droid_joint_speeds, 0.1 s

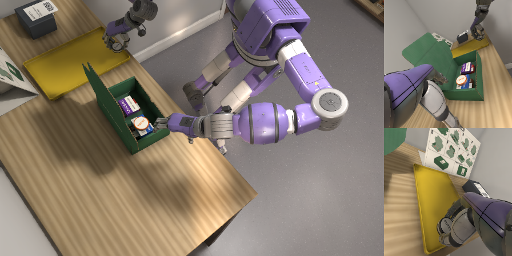R joints 95 53 -91 130 32 -96 107, 448 -185 70, 0 0 -100, 88 -48 0, 35, tips 15 22 124, 21 73 125, 4 72 126, -12 67 121. L joints 44 95 -30 119 116 -34 -40, 430 291 153, 11 -13 -99, -65 74 -17, 96, tips 15 13 123, 21 -102 125, 4 -107 125, -13 -107 122. Torso joints 406. Base. Camera 758 765 1201, -32 -39 -87, -88 45 13

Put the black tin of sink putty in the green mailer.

[0.27, -0.37, 0.24, -0.18, 0.36, -0.15, -0.30, 0.79, 0.000, 0.009, -0.010, 0.000, 0.000, 0.000, 0.000, 0.000, 0.000, 0.000, 0.000, 0.000, 0.00, 0.00, 0.00, 0.00, 0.00, 0.00, 0.00, 0.00, 0.000, 0.000, 0.000, 0.000, 0.000, 0.000, 0.000, 0.000, 0.000, 0.000, 0.000, 0.000, 0.000, 0.000, 0.000, 0.00]
